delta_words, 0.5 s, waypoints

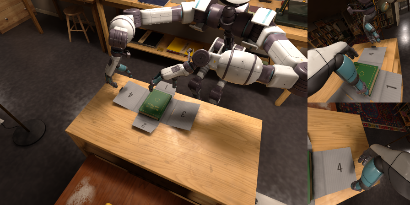R -189 743 756, 35 93 14, -85 37 -38, 80, tips 21 8 153, 30 109 155, 6 109 155. L 46 715 677, -29 96 2, 91 27 31, 119, tips 21 15 151, 30 -127 154, 6 -130 154. Base. Camera 1685, 0 78 62, 100 1 0

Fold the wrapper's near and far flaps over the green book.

R right 20 up 18 near 87 ccw 11 open 10t500495500i500505500m500505500 L right 27 down 4 away 47 tipaway 3 ccw 19 tipleft 6 close 31t500483502i500519501m500520501 B500500500
